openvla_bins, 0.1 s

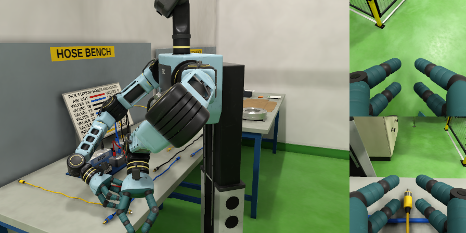R -183 295 966, 83 51 -23, -40 24 -88, 20, tips 19 -18 131, 19 18 131, -19 18 131, -19 -18 131. L -88 272 662, 7 86 -50, -100 4 -8, 16, tips 19 16 131, 19 -16 131, -19 -17 131, -19 16 132. Base. Camera 574, -2 -97 -25

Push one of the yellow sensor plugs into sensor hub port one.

128 132 129 128 128 128 46 128 128 128 128 128 128 128 128 128 128 128 128 128 128 128 128 128 128 38 128 128 128 128 128 128 128 128 128 128 128 128 128 128 128
